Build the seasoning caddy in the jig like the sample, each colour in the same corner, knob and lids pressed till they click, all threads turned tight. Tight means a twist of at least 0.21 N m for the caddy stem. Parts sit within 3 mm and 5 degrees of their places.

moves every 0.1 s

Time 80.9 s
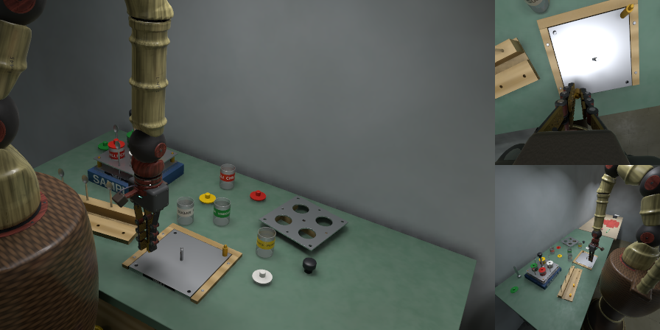C529 R455698500499600501576501435011e449524495

R547497465
R545500467
R541503469
R534504475
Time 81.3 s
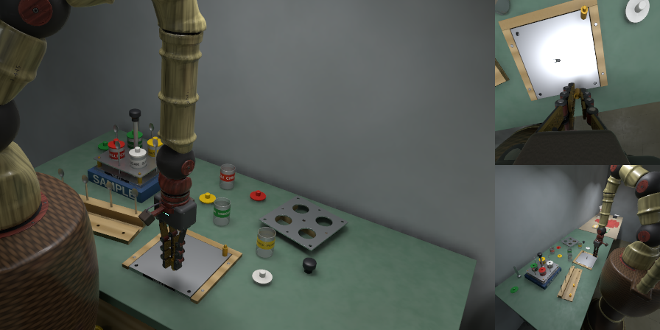C529 R471698485499600501576501435011e464525482

R526504482
R517502489
R509501494
R504500497e490505496
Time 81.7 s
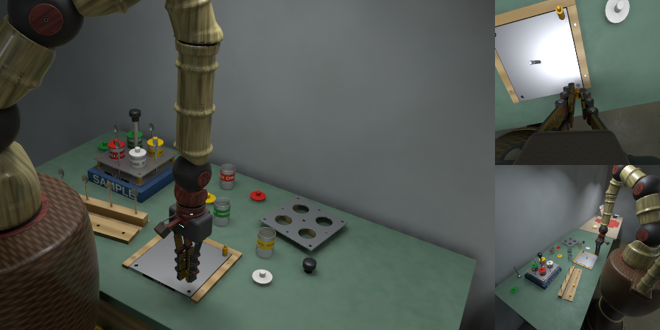C529 R479700479500600500576501435011e469527476

Re489504498
Re489503499
Re490504499
Re490504499
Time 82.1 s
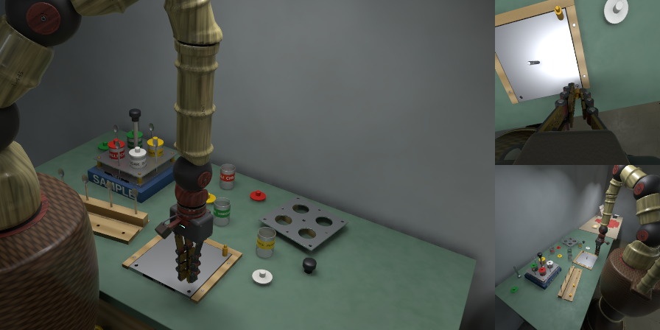C529 R479700479500600500576500435011e469527476

Re490504499
Re490503499
R499499499
hold
hold
